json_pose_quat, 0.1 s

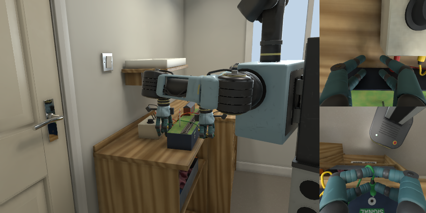R 324 -96 29, -8 -3 -100, -37 93 0, 0, tips 19 -4 106, 19 5 107, -19 10 107, -19 -10 107. L 520 -17 51, 0 0 -100, 37 -93 0, 30, tips 19 23 131, 19 -23 131, -19 -23 131, -19 23 131. Base. Camera -177 820 418, 64 -74 -21, -76 -65 -3
{"right": {"position": [0.324, -0.096, 0.029], "rotation": [0.042, 0.188, -0.981, 0.009], "gripper": 0.000, "thumb": [0.019, -0.004, 0.106], "index": [0.019, 0.005, 0.107], "middle": [-0.019, 0.010, 0.107], "ring": [-0.019, -0.010, 0.107]}, "left": {"position": [0.520, -0.017, 0.051], "rotation": [0.002, -0.982, -0.188, 0.002], "gripper": 0.030, "thumb": [0.019, 0.023, 0.131], "index": [0.019, -0.023, 0.131], "middle": [-0.019, -0.023, 0.131], "ring": [-0.019, 0.023, 0.131]}, "base": [0.000, 0.000, 0.000]}

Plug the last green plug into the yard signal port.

{"right": {"position": [0.326, -0.095, 0.029], "rotation": [0.043, 0.181, -0.982, 0.009], "thumb": [0.019, 0.011, 0.092], "index": [0.019, -0.016, 0.082], "middle": [-0.019, -0.012, 0.083], "ring": [-0.019, 0.011, 0.083]}, "left": {"position": [0.519, -0.018, 0.051], "rotation": [0.000, -0.982, -0.188, 0.000], "middle": [-0.019, -0.024, 0.131]}}
